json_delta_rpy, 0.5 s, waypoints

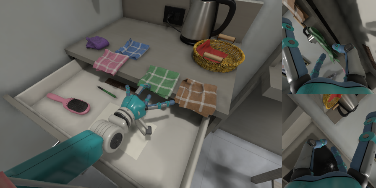R 484 -206 349, 93 25 -26, 25 7 97, 18, tips 0 -16 123, 96 0 109, 0 16 123, -96 0 108. L 435 188 121, 99 -3 -13, -14 -16 -98, 28, tips 0 21 123, 96 0 108, 0 -21 123, -92 0 112. Base. Head 31 49. Camera 142 41 482, 56 34 -75, 52 -85 0

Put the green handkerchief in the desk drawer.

{"right": {"position": {"x": 0.1, "y": 0.0, "z": -0.1}, "thumb": {"thumb_x": 0.0, "thumb_y": 0.2, "thumb_z": -0.1}, "index": {"index_x": 0.1, "index_y": 0.0, "index_z": -0.1}, "middle": {"middle_x": 0.0, "middle_y": -0.1, "middle_z": 0.0}, "ring": {"ring_x": 0.8, "ring_y": 0.0, "ring_z": 0.8}}, "left": {"position": {"x": 22.3, "y": 0.4, "z": 1.5}, "index": {"index_x": -0.2, "index_y": 0.0, "index_z": 0.4}, "middle": {"middle_x": 0.0, "middle_y": -0.5, "middle_z": -0.1}, "ring": {"ring_x": -3.8, "ring_y": 0.0, "ring_z": -3.5}}, "base": {"forward": 0.1, "left": 0.0, "turn_left": 0.0}, "head": {"pan": -0.1, "tilt": -0.2}}
